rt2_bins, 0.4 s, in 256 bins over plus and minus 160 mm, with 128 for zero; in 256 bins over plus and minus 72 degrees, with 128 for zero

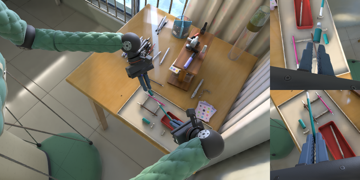R 657 -116 911, -15 65 -74, 96 27 3, 5. L 605 76 904, 18 -68 -71, -97 -25 0, 11. Base. Camera 417 -333 1682, 15 46 -87, 96 -28 2

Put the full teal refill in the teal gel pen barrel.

0 126 139 129 128 128 127 249 128 128 128 128 128 128 255 128 128 128
